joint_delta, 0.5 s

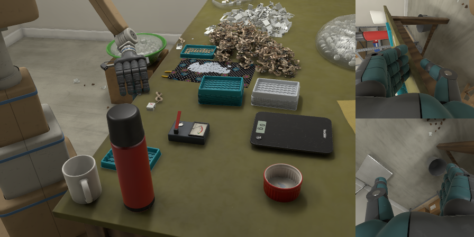R joints 51 12 44 14 -94 -85, 661 -241 872, 0 0 -100, 0 100 0, 156, tips 0 -96 181, 43 93 184, 14 93 184, -14 93 184, -43 93 184. L joints -49 29 78 156 -47 -145, 120 416 730, 86 -28 -43, -40 15 -90, 32, tips 0 29 180, 43 -28 184, 14 -28 184, -14 -28 184, -43 -28 184. Torso joints 593. Camera 1270 36 1413, -75 35 -56, 47 88 -7

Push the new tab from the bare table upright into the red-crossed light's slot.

L501500499496502503479t500491500i500506500m500506500r500501500l500501500
